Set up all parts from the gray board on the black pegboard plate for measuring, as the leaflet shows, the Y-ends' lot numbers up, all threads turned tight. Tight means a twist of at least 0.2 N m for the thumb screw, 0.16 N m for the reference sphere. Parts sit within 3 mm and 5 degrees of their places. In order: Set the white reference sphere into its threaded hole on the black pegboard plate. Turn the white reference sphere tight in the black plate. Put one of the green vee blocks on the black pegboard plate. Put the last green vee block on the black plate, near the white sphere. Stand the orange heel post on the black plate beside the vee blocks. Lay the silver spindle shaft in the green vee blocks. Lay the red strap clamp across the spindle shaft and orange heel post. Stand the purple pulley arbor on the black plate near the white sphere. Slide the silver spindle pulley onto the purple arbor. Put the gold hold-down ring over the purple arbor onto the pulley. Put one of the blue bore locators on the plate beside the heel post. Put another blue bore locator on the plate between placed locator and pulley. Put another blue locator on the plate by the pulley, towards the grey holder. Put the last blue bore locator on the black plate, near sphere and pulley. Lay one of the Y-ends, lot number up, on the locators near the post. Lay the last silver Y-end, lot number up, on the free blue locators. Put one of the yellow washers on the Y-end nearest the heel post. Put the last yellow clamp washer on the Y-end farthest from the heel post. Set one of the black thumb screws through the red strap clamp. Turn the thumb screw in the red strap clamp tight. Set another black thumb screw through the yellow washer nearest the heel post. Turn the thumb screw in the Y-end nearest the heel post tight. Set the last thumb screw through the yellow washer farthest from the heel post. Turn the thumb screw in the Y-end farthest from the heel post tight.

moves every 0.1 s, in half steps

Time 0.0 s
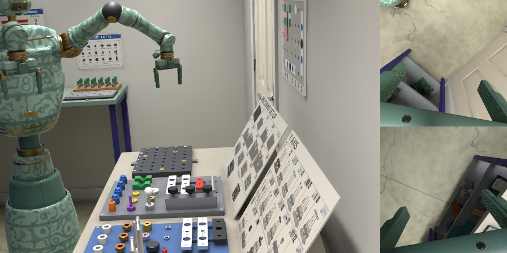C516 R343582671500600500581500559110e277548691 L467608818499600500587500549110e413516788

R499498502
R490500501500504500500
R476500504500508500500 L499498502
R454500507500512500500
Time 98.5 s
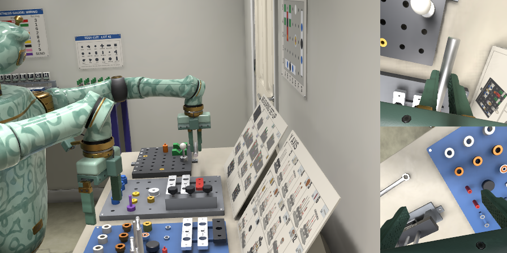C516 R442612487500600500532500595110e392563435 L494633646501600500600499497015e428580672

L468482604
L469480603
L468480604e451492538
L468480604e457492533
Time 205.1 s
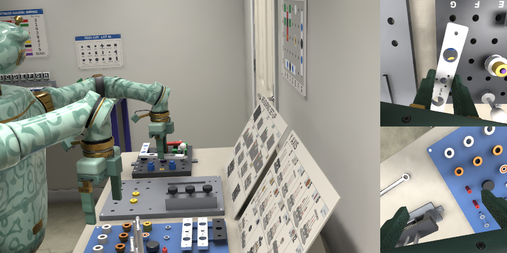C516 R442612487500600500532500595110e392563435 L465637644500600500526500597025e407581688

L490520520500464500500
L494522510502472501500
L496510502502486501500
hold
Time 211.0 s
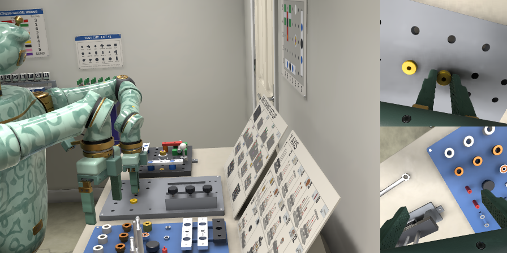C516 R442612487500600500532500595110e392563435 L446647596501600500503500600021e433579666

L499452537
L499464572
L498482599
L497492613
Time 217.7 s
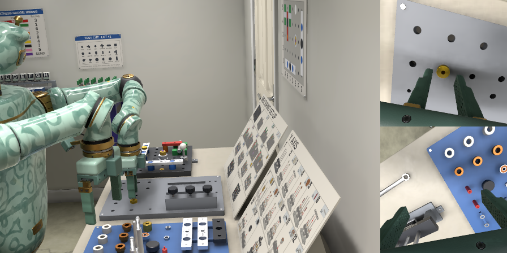C516 R442612487500600500532500595110e392563435 L445645582500600500503500600034e440577654

L500506500
L498516499
L498524499
L498526499
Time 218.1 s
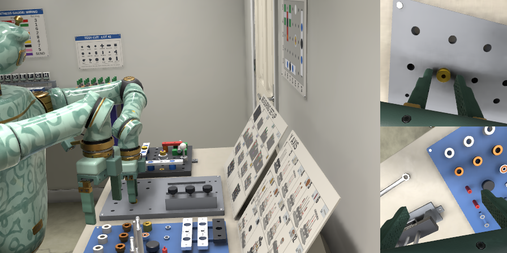C516 R442612487500600500532500595110e392563435 L445649582500600500503500600034e441579653

L500518500
L499508502
hold
hold
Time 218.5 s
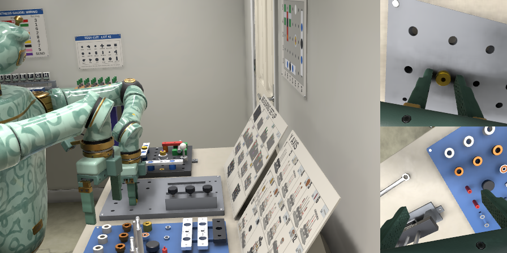C516 R442612487500600500532500595110e392563435 L445651582500600499503500600034e441581653

L498500499500500500466
hold
hold
L500498500
L500496500
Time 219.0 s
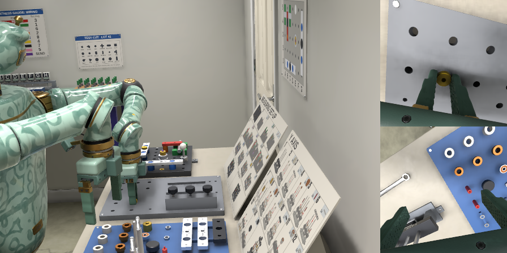C516 R442612487500600500532500595110e392563435 L445651582500600500503500600021e441581653

L500486500
L499472502
L500458507
L505450519
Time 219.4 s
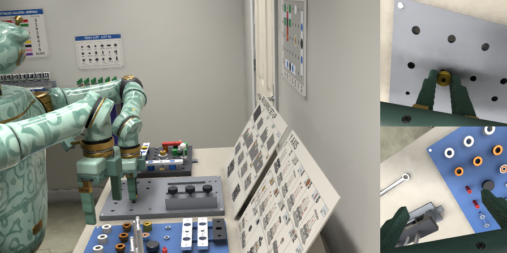C516 R442612487500600500532500595110e392563435 L445646583501600499503501600021e440577654

L513462552
L520480582
L524488596
L526490597
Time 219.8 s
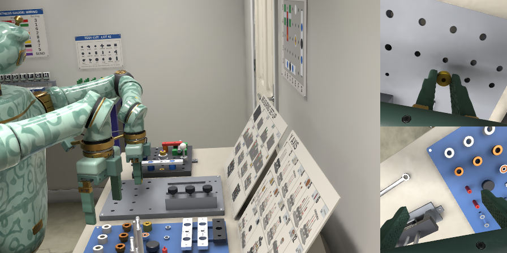C516 R442612487500600500532500595110e392563435 L449640598500600499503501600021e431575668

L526490597
L527490598
L527488598
L527488598
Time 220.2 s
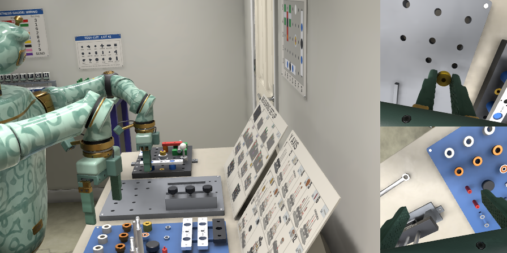C516 R442612487500600500532500595110e392563435 L455638618500600499503501600021e418577681

L526490597
L526490597
L527492595
L525498587
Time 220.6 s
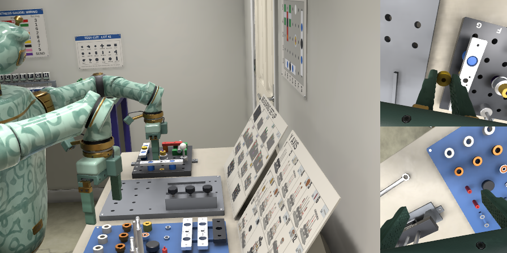C516 R442612487500600500532500595110e392563435 L461636639500600499503501600021e407579688

L516512559
L507524527
L502518508
L501506503
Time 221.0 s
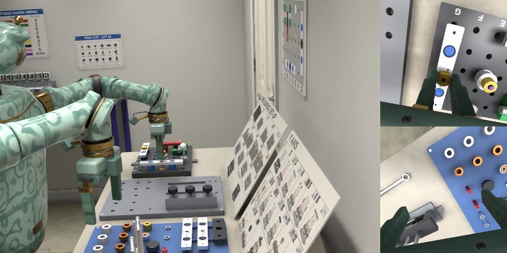C516 R442612487500600500532500595110e392563435 L463639647500600500503500600021e404581690

hold
hold
L498504499
L498508499
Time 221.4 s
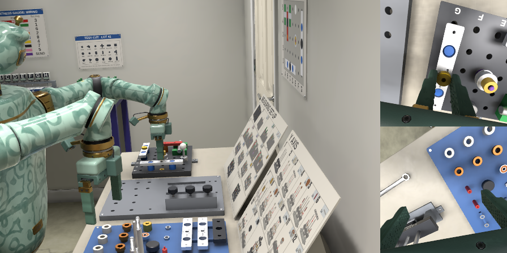C516 R442612487500600500532500595110e392563435 L463640648500600500503500600021e404581690

L499508497
L501506498
hold
L499500502
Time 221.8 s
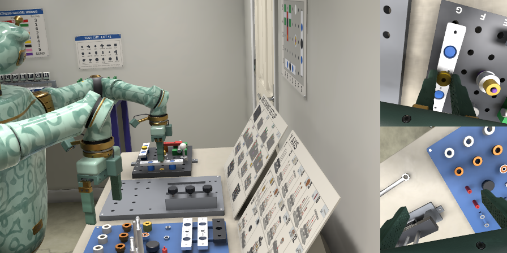C516 R442612487500600500532500595110e392563435 L464641647500600500503500600021e405581690

hold
L496500500
L498502499
L500504500
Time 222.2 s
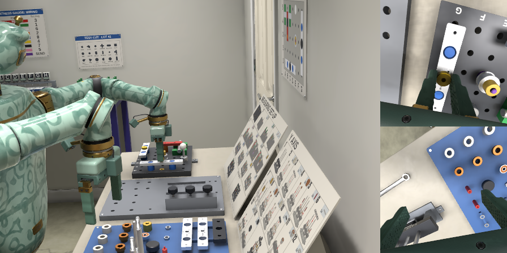C516 R442612487500600500532500595110e392563435 L463641647500600500503500600021e404581690

L500508500
L500510500
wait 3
L497502501500500500513
hold
hold
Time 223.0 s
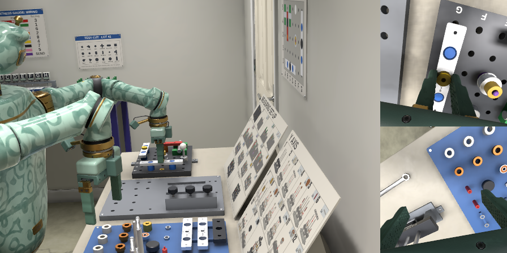C516 R442612487500600500532500595110e392563435 L463643647500600500503500600021e405582690

hold
hold
hold
L500490500
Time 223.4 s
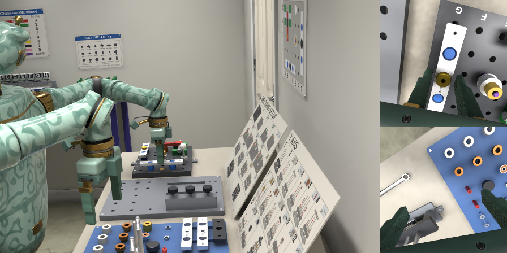C516 R442612487500600500532500595110e392563435 L463643648500600500503500600034e405582690

L500472500
L502456489500500500505
L505448468
L509458438
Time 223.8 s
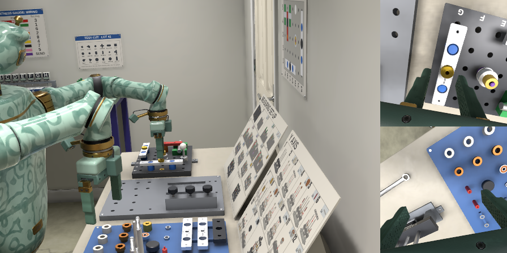C516 R442612487500600500532500595110e392563435 L464635645500600500503500600039e406580689

L514476410
L517488394
L517492386e575476442
L516492388
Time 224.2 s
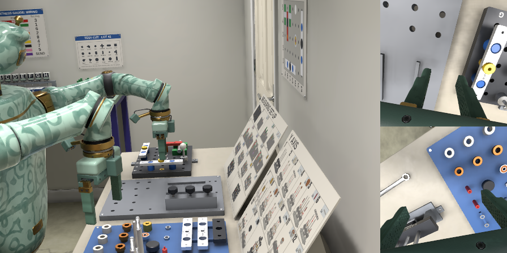C516 R442612487500600500532500595110e392563435 L467632623500600500503500600039e421576679

L516492388
L517492386
L519492388
L518492389
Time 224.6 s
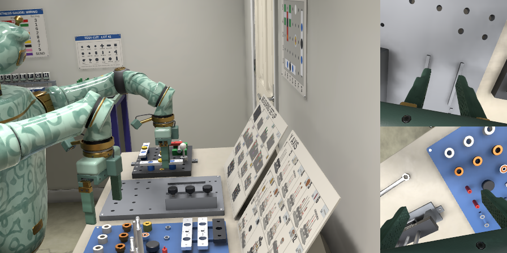C516 R442612487500600500532500595110e392563435 L471630599500600500503500600039e435571662

L518492389
L518492389499500497500
L518494392
L514504410
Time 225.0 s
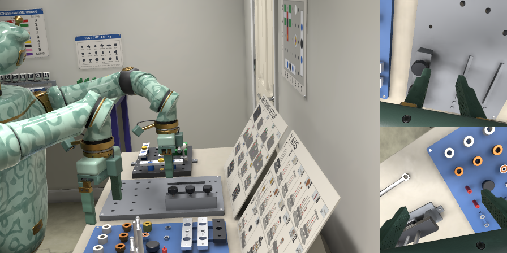C516 R442612487500600500532500595110e392563435 L475629576500600501503499600039e444569641

L510522445
L504526477
L501514494
hold
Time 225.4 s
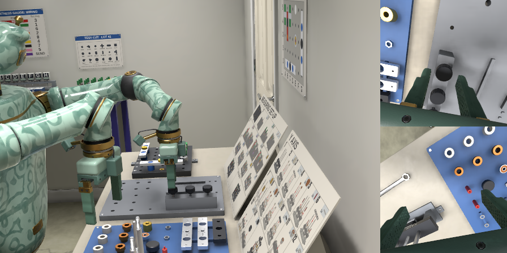C516 R442612487500600500532500595110e392563435 L476633568500600500503500600039e446571634

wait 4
L499500502
hold
hold
L499498502
hold
L499500502
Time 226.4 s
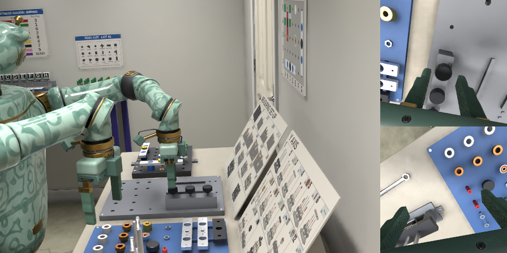C516 R442612487500600500532500595110e392563435 L476633568501600500503500600039e446571634

L499510502
L497522501
L498524499499500502500
L500520500
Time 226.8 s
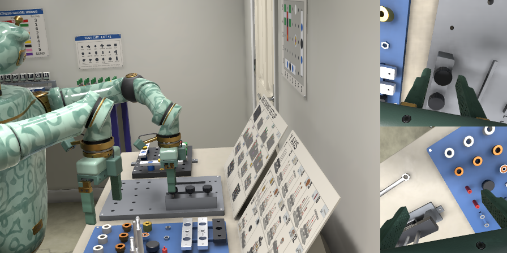C516 R442612487500600500532500595110e392563435 L476636568501600500503500600039e446574634

L500512500
hold
hold
L497498501500500500461
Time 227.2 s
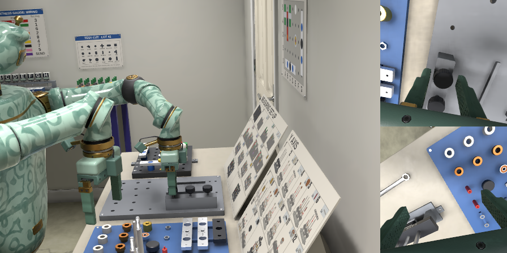C516 R442612487500600500532500595110e392563435 L476638568500600500503500600039e447575634

hold
hold
hold
L500496500
L500484500
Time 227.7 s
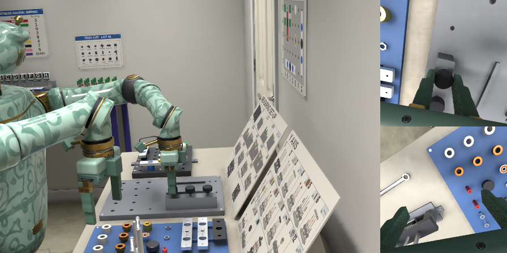C516 R442612487500600500532500595110e392563435 L476638568500600500503500600026e447575634

L500470500
L499460502
L499456502
L498454499
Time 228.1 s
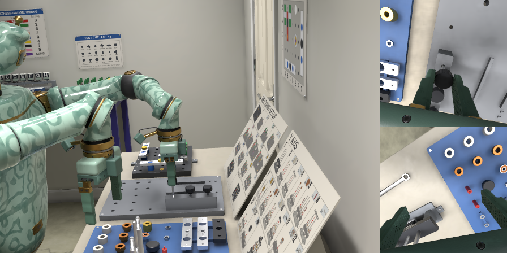C516 R442612487500600500532500595110e392563435 L476631569500600500503500600026e446570635

L500452504500498500500
L499458532500488500500
L497468566500478500500
L495482593500470500500
